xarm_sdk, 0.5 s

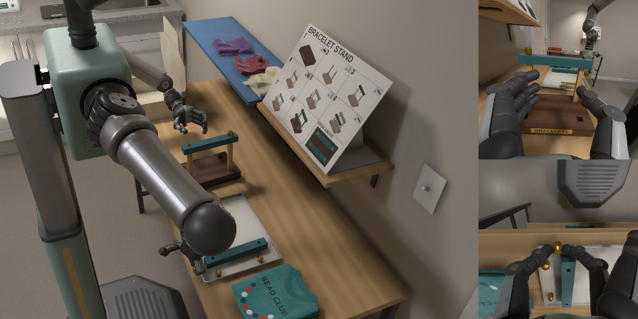R 228 -289 43, 6 4 -100, -8 100 3, 14, tips 0 -18 145, 23 102 130, 0 14 145, -23 101 131. L 406 242 164, 7 -100 0, -100 -7 0, 59, tips 0 39 145, 23 -38 147, 0 -38 147, -23 -37 147. Base. Camera -17 -1105 1113, 33 72 -61, 92 -39 3
right.set_servo_cartesian([228.0, -289.1, 43.3, 178.0, 3.6, -175.6])
right.set_gripper_position(95)
right.move_thumb(0.0, -18.0, 145.0)
right.move_index(23.0, 102.1, 129.6)
right.move_middle(0.0, 13.8, 144.6)
right.move_ring(-23.0, 100.6, 131.0)
left.set_servo_cartesian([406.2, 242.3, 163.5, 76.5, -89.9, 17.3])
left.set_gripper_position(398)
left.move_thumb(0.0, 39.0, 144.9)
left.move_index(23.0, -37.8, 146.7)
left.move_middle(0.0, -37.8, 146.8)
left.move_ring(-23.0, -37.5, 146.6)
base.move(0.0, 0.0, 0.0)

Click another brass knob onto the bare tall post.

right.set_servo_cartesian([228.6, -288.9, 48.8, 178.0, 3.6, -175.6])
right.set_gripper_position(0)
right.move_thumb(0.0, -14.7, 143.9)
right.move_index(23.0, 102.4, 129.3)
right.move_middle(0.0, 7.9, 142.6)
right.move_ring(-23.0, 103.8, 127.8)
left.set_servo_cartesian([406.1, 242.1, 163.6, 59.6, -89.9, 34.2])
left.set_gripper_position(403)
left.move_thumb(0.0, 39.4, 144.9)
left.move_index(23.0, -38.2, 146.8)
left.move_middle(0.0, -38.2, 146.8)
left.move_ring(-23.0, -37.6, 146.6)
